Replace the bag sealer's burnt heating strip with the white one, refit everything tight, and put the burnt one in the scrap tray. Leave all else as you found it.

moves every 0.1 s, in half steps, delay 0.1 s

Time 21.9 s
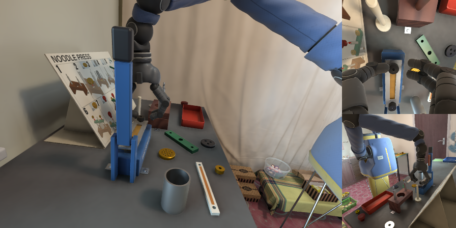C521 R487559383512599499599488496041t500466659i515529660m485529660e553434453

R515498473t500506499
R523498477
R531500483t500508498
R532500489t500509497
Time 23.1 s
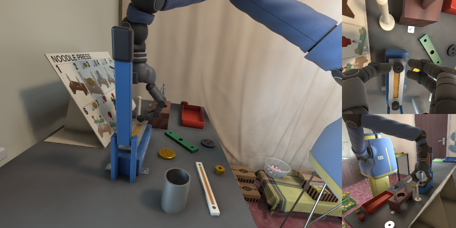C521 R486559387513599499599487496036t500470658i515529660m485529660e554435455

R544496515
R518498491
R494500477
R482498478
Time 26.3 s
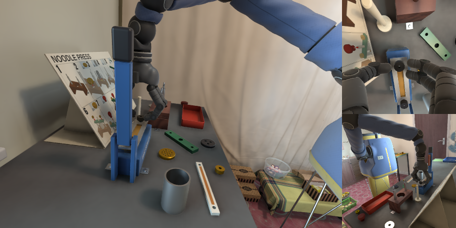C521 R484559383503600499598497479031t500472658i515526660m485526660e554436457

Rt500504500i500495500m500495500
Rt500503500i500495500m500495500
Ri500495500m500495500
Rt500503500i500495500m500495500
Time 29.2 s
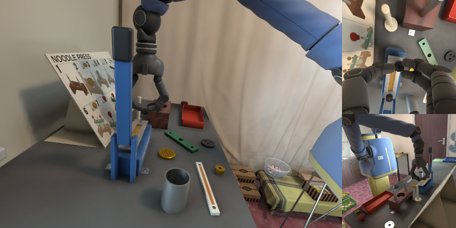C521 R489554386503600500600497505014t500479659i515516660m485516660e560430459

R580530534500504500500e535514559
R587534538499506498500
R590534540499506498500
R592536539
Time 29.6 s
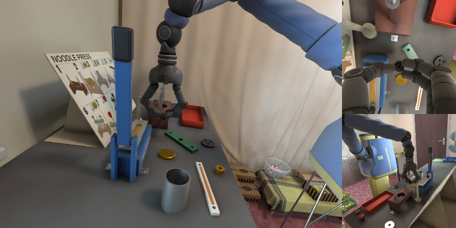C521 R505560392503600500600497502014t500479659i515516660m485516660e566432468

R591536537502504499500e541522559
R589534538502506499500e542520555
R585532537499506498500e544522554
R577530531499504498500
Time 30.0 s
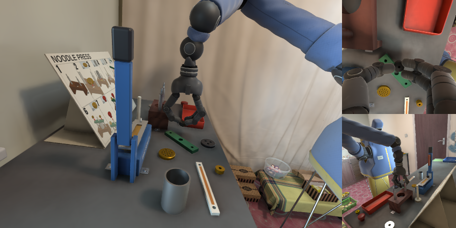C521 R526569402503600500600497498014t500479659i515516660m485516660e578437484

R563526526
R544526517501502498500
R525526508
R511526501500502500500
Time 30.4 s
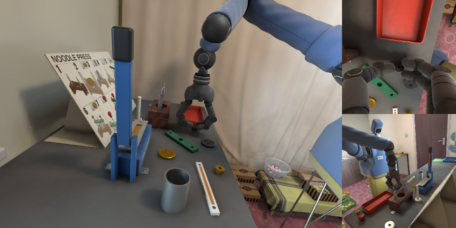C521 R536575406504600500600496497014t500479659i515516660m485516660e582442490

R504520499t500504499i500496498m500496498
R502510499t500501499i500499499m500499499
Rt500499500i500501500m500501500
Rt500498500i500502500m500502500
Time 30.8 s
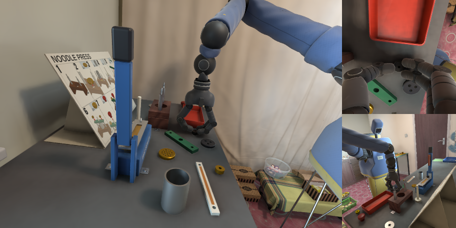C521 R536579407503600499600497496014t500479659i515516660m485516660e581444491

Rt500496500i500504500m500504500
Rt500493500i500509500m500508500
Rt500496500
Ri500505500m500505500
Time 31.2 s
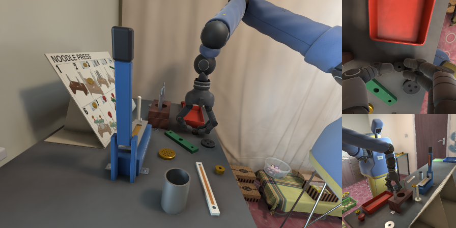C521 R536579407503600499600497496025t500474659i515522660m485521660e581444491

hold
hold
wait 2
R501480498
R498460494t500498500i500503500m500503500e515476496
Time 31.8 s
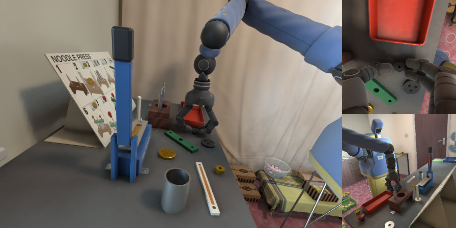C521 R536578407503600500600497496029t500473659i515525660m485525660e581443491

R490442486t500492500i500509500m500509500e513464488
R478436473499498498500t500492500e503464482
R458448452495496497500e479478470
R440468434493496498500e458492460
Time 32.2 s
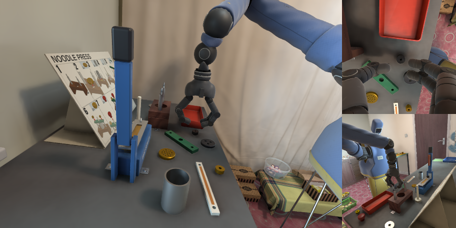C521 R533567403504600499600496497043t500466659i515532660m485532660e581436486

R431480424491496498500e445500453
R428484420491496498500e441504450
R428482418491496498500e439508446
R428482418491496498500e443508445
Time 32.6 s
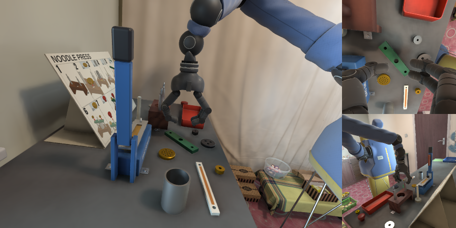C521 R518563387506600493600494500046t500465659i515534660m485533660e568435474

R428484418489496499500e445510445
R426484419489494499500
R426484419492494500500
R428484420492496500500
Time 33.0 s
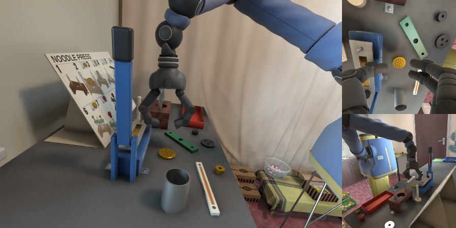C521 R504560372508599488600492504046t500465659i515534660m485534660e559436464

R437486428492496500500e458512447
R446488440492498500500e466510453
R462496454494498500500
R475504470
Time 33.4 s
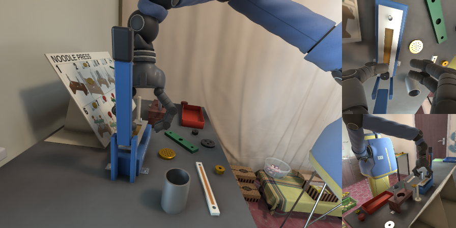C521 R489557356510598482599491507046t500465659i515534660m485534660e549438450

R489514484
R496516495
R501512498
hold
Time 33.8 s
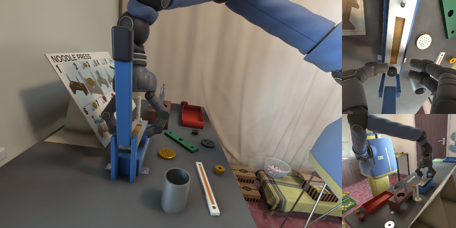C521 R486560353510598481599491508046t500465659i515534660m485534660e547441448

hold
hold
R507498494496500501500
R511498487492500500500
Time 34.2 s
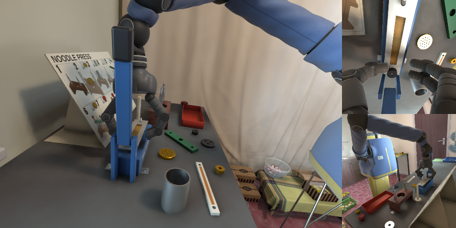C521 R487560352510597480599491508046t500465659i515534660m485534660e547441449

R507498479487500499500
R500498471483500498500
R502496462481498499500
R507498465483496498500
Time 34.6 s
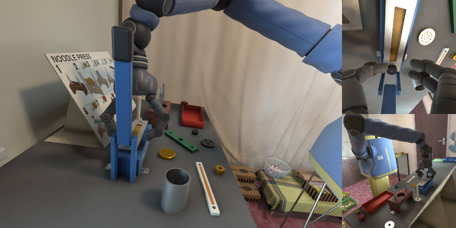C521 R487560348510595470599492508049t500462659i515534660m485534660e547447455

R511498472485498500500
R514500475485498500500t500505499
R506500478485498500500
R492498486489500499500t500506499
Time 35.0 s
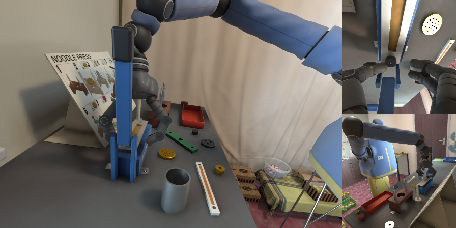C521 R488560343511591460599492510048t500463659i515534660m485534660e547453460

R479498506506500500500
R475498530523500502500t500501500
R493496543532500502500t500498500e495438445
R517496545532500502500
